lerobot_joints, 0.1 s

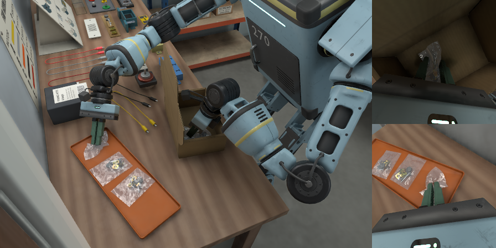R joints 82 16 -64 56 -99 43 -35, 689 -39 22, 40 62 -67, 84 -54 -1, 4. L joints 61 29 -63 125 -141 90 22, 389 47 28, 26 -29 -92, -80 -60 -3, 28. Torso joints 432. Base. Camera 684 603 729, -30 -62 -73, -91 42 2
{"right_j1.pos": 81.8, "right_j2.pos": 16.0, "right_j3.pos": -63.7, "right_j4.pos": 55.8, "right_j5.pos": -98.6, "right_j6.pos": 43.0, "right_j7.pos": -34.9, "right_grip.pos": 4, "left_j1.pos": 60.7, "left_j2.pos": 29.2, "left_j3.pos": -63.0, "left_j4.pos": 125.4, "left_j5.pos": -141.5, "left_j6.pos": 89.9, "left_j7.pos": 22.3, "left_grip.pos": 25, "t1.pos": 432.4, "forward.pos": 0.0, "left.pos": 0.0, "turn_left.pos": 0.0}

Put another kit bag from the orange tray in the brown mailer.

{"right_j1.pos": 82.3, "right_j2.pos": 22.3, "right_j3.pos": -65.1, "right_j4.pos": 67.3, "right_j5.pos": -101.8, "right_j6.pos": 45.8, "right_j7.pos": -25.7, "right_grip.pos": 4, "left_j1.pos": 61.6, "left_j2.pos": 32.5, "left_j3.pos": -59.7, "left_j4.pos": 130.6, "left_j5.pos": -138.6, "left_j6.pos": 88.3, "left_j7.pos": 21.0, "left_grip.pos": 62, "t1.pos": 432.3, "forward.pos": 0.1, "left.pos": 0.0, "turn_left.pos": 0.0}
